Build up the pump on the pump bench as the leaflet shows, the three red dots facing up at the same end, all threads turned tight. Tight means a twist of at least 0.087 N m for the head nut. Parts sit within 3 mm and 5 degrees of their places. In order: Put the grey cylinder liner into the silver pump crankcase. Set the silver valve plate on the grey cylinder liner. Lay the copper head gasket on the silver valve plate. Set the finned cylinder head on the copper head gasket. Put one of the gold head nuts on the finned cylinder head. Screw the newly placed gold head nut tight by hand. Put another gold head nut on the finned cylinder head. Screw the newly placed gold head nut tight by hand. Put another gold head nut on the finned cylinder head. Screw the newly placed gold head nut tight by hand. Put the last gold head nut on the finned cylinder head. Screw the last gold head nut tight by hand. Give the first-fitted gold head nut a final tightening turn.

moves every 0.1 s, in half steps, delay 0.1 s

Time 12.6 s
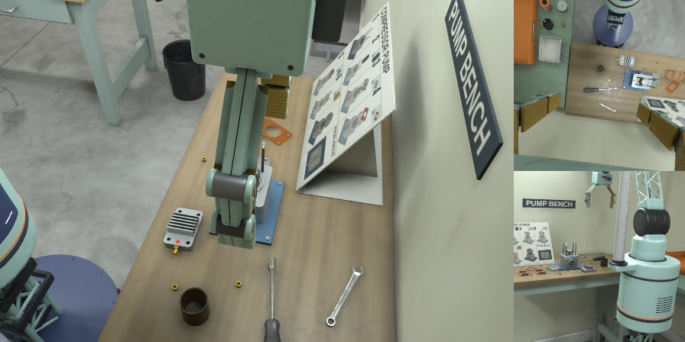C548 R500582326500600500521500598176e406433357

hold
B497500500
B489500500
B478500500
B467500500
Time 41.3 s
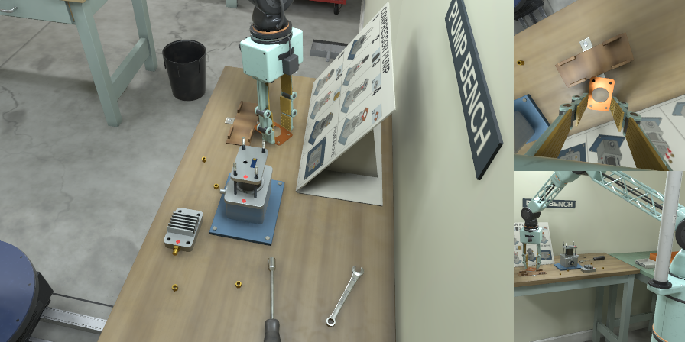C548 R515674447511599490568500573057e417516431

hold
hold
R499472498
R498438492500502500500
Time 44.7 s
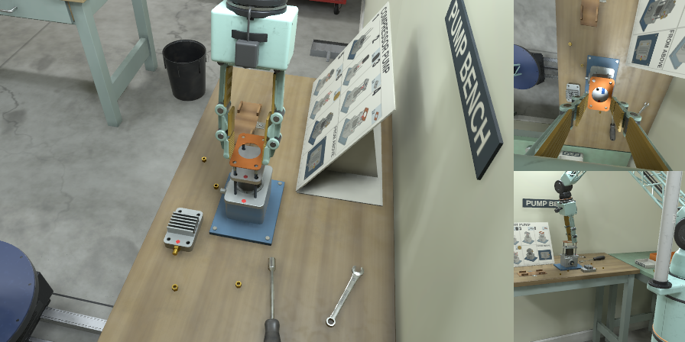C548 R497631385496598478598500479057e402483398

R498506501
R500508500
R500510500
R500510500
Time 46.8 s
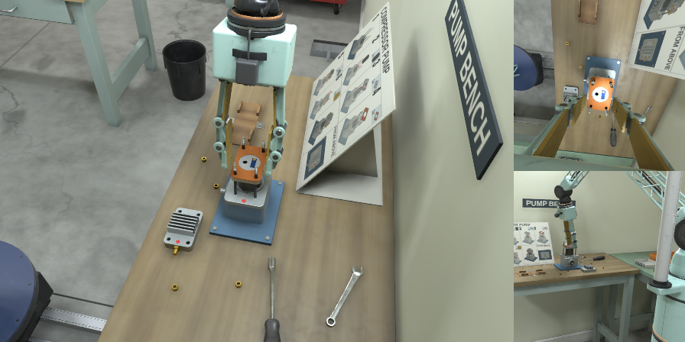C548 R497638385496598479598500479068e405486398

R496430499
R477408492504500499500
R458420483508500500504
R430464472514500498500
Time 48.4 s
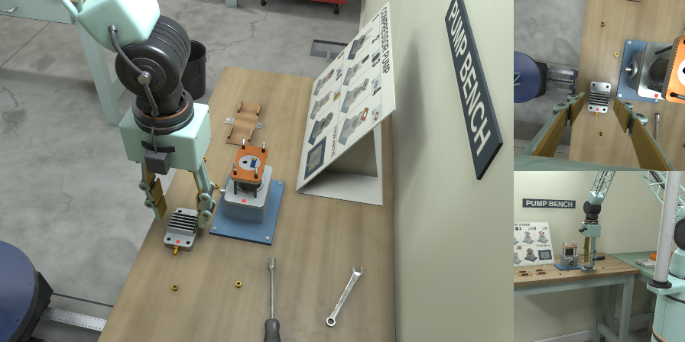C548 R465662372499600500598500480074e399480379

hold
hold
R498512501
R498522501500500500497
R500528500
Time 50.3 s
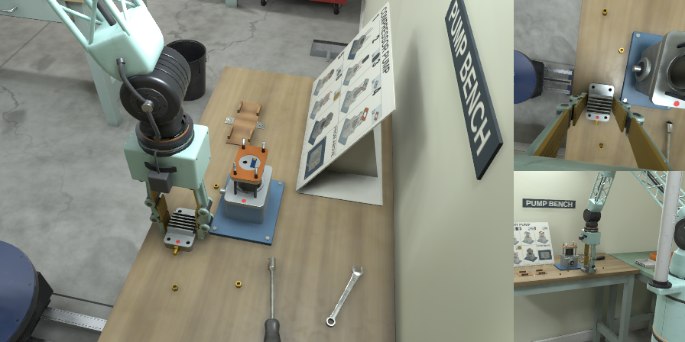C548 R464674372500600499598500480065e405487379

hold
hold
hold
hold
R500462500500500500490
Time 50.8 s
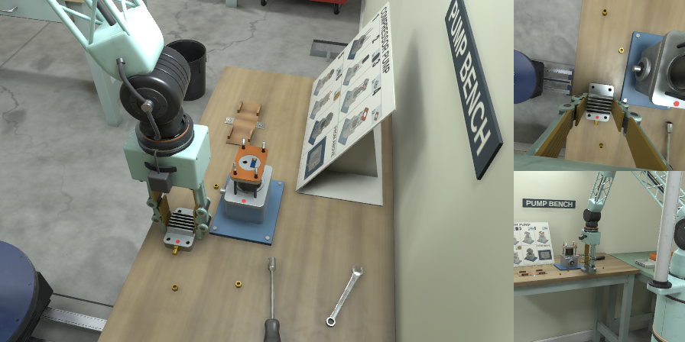C548 R464674372500600499598500480058e405487379

R500422500
R498392501
R502386501501500502500
R507382502
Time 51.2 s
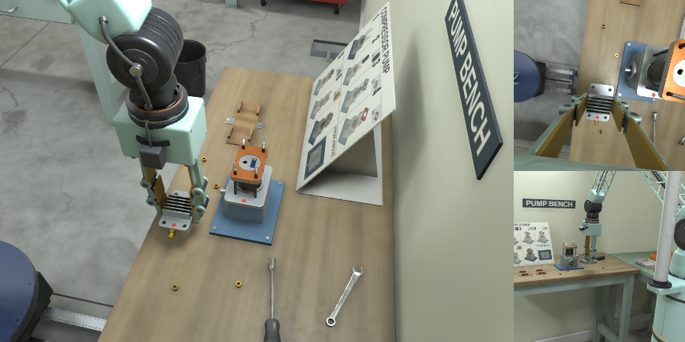C548 R464656372501600499598498480058e397477380

R514382504
R533394516
R559408527
R584436539
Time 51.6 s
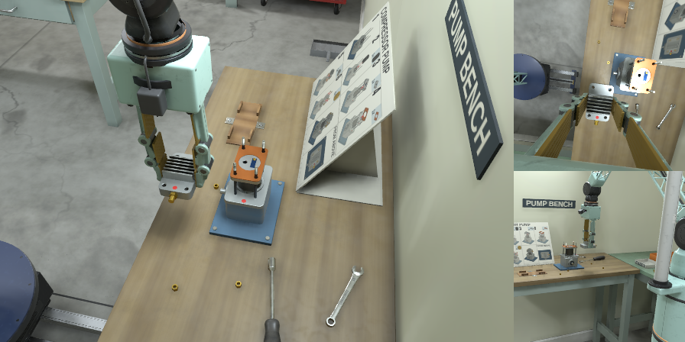C548 R469632375501600500598499480058e386465382

R598460545500502500500
R602480546
R593496544
R569518533
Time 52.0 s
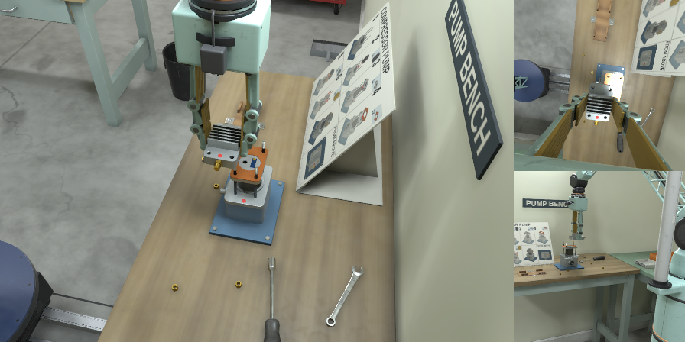C548 R490623384498600499598502479058e392471387

R543534519
R521526509
hold
R498498501
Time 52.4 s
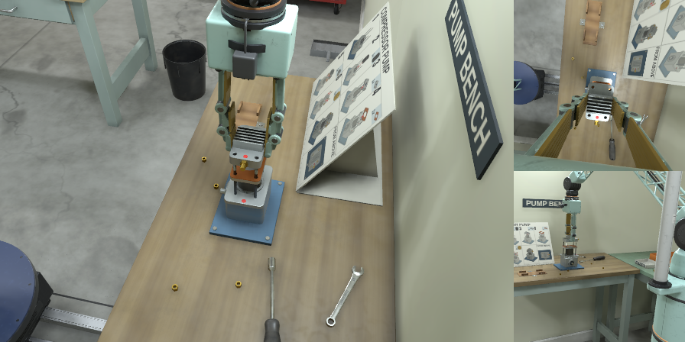C548 R498629388499600499598501480058e400479390

hold
hold
hold
R501500502
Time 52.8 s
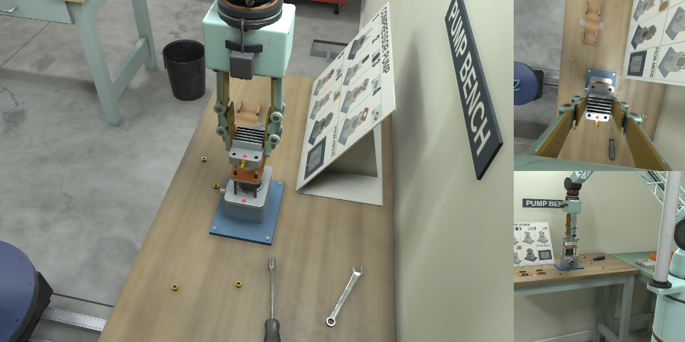C548 R497629388500600500598500480058e399478390

R501504502
R501506502
R500506500
R500504500
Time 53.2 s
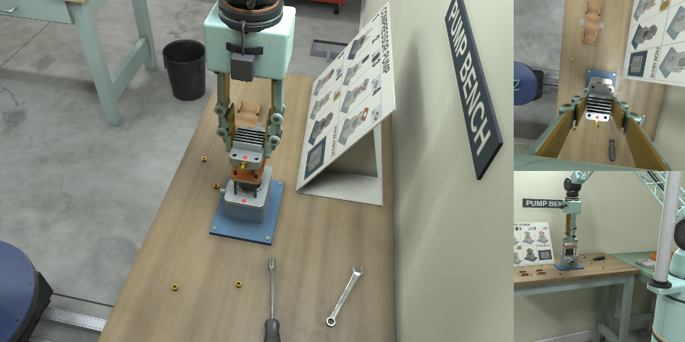C548 R498630388500600500598500480058e399479390

R500504500
R500504500
R500506500
R500508500
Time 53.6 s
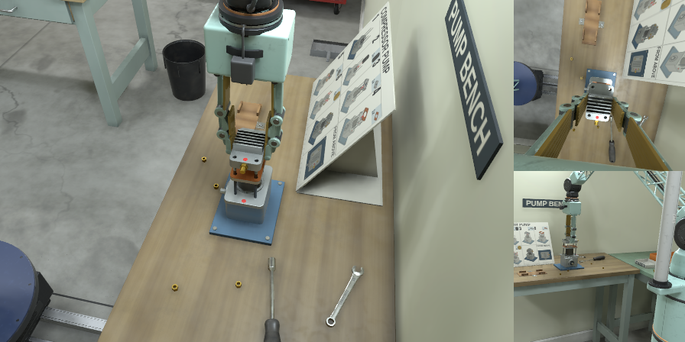C548 R498631388500600500598500480058e400480390

R500510500
R500510500
R500510500
R500508500
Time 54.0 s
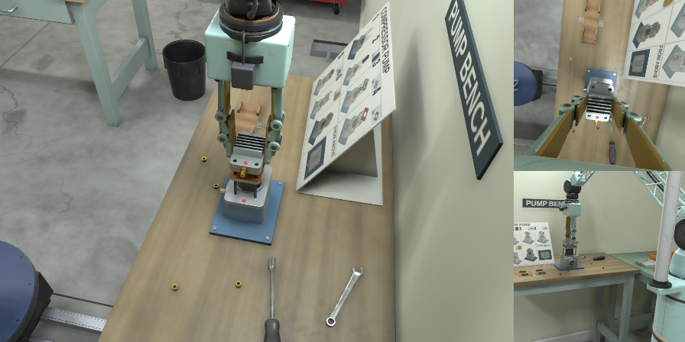C548 R498634388500600500598500480058e401481390

R500508500
R500508500
R500510500502500499500
R498508501
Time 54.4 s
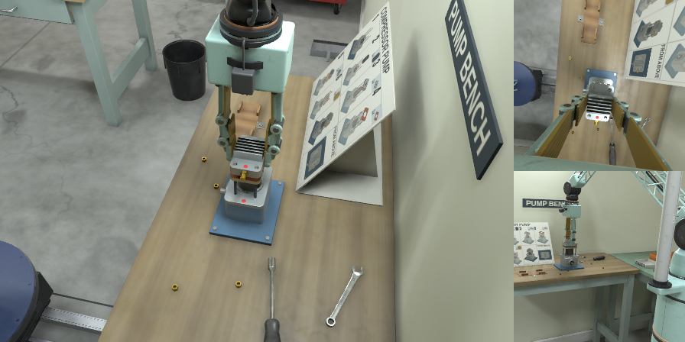C548 R498636388500600500598500480058e402482390

R498508501
R500506500500500500510
hold
hold
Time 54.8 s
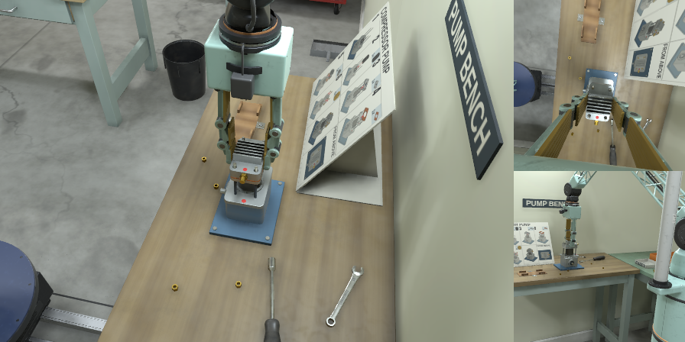C548 R498637388500600500598500480060e402483390

R500502500
hold
hold
hold
R500464500
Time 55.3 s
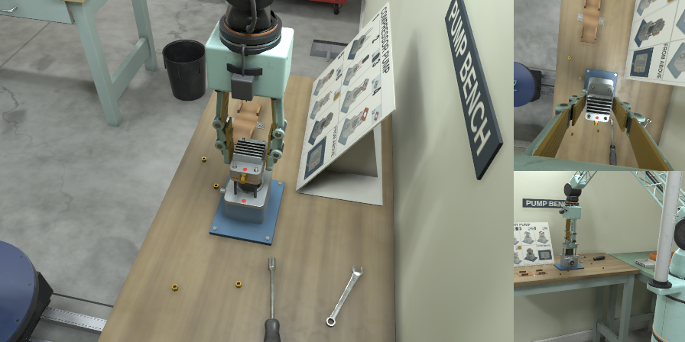C548 R498638388500600500598500480068e402483390

R498430501500496500495
R490414507500478500500
R483426513499458502488
R474456518499444502500
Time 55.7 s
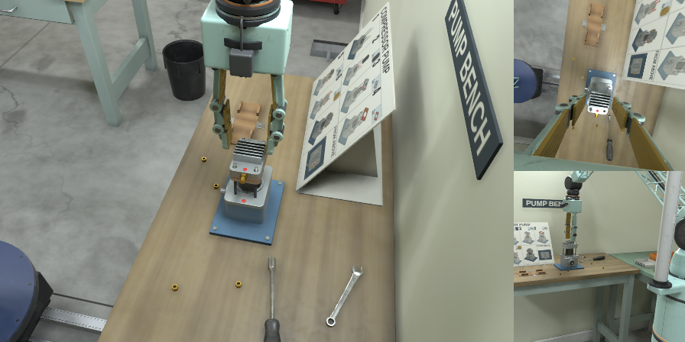C548 R497625389501600500599499487067e397476390

R470484521501436502493
R470508521501432502500
R470516521501432502493
R470522521499432502500
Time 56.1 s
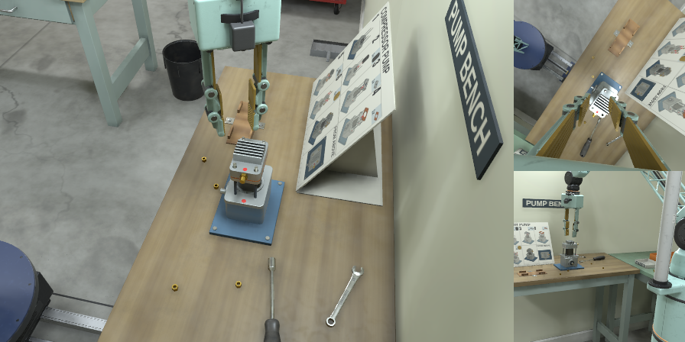C548 R491620393501600500594499534049e392470392

R470530521499432502493
R469534521501432502500
R470538519500432500494
R470550519500432500500
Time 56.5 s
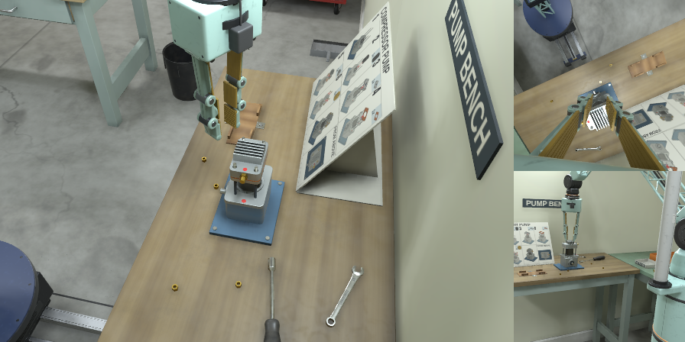C548 R484627398500600500564500577035e391469395

R470562521501434502495
R476582517501442502500
R481600514500454500500
R488612508500474500500
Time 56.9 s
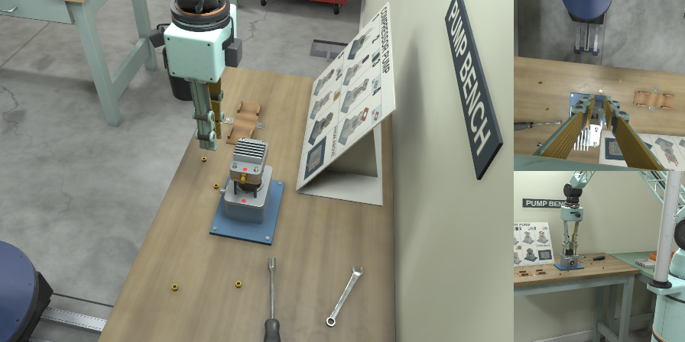C548 R478640402500600500519500598024e394473398

R496608501
R499592498
R500570500
R500536500
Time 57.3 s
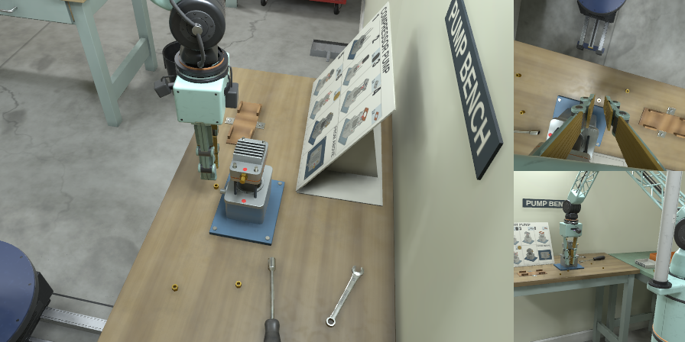C548 R476664402499600499508501600024e405486399

hold
hold
hold
hold
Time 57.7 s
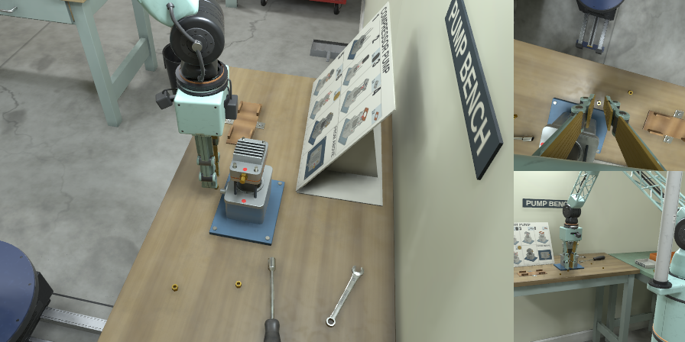C548 R476668403500600500508500600024e407489399

R499510498500482500500
R499520498500466500500
R499528498500472500500
R499524498500486500500
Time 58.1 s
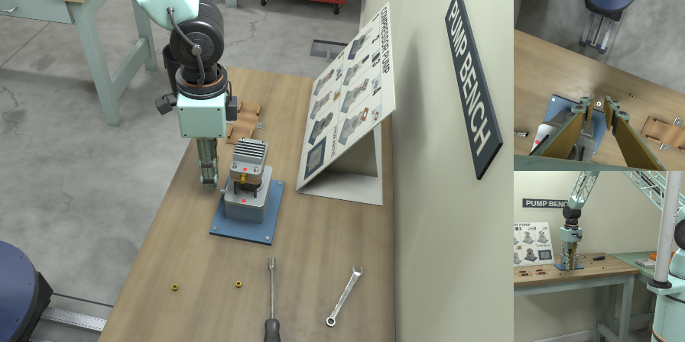C548 R476671402500600500495500600024e408490399

R502514499
R500504500
hold
hold
